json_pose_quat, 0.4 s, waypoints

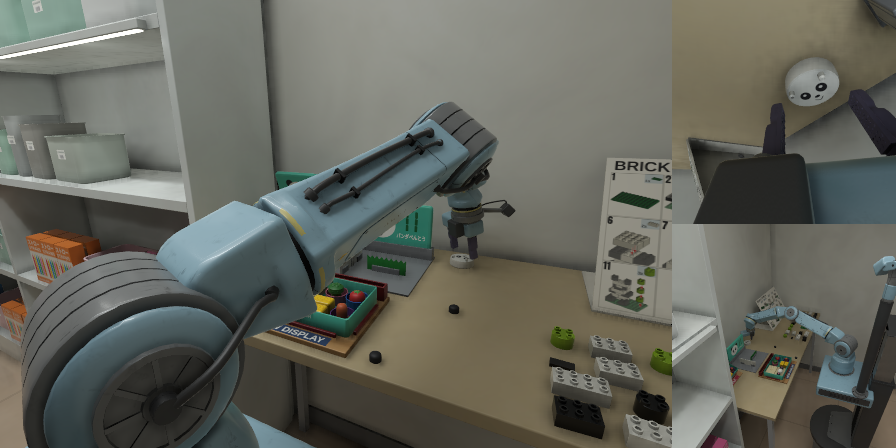R 782 -121 43, 16 -15 -97, 70 71 0, 64. Base. Camera -58 -221 367, 84 46 -30, 47 -88 -3
{"arm": {"position": [0.782, -0.121, 0.043], "rotation": [0.104, 0.379, 0.919, -0.041], "gripper": 0.064}, "base": [0.000, 0.000, 0.000]}

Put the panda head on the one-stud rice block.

{"arm": {"position": [0.783, -0.119, 0.020]}}
